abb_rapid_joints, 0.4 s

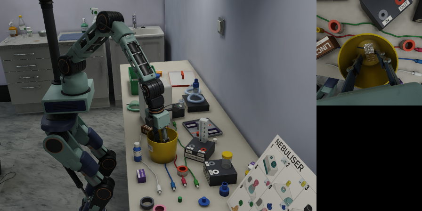R joints 37 46 -14 89 24 47 87, 443 -385 55, 11 7 -99, 50 -87 0, 52. Torso joints 347. Base. Camera 362 -1514 793, 6 90 -43, 100 -7 -2
MoveAbsJ [36.8,46.2,-14.2,88.7,24.2,47.0,86.8], vmax, fine, tool0;
g_MoveTo 51.6;
Set_torso [347.2];
Set_base [0.0,0.0,0.0];

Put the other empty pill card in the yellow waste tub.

MoveAbsJ [35.5,39.4,-16.3,86.7,21.3,55.7,87.4], vmax, fine, tool0;
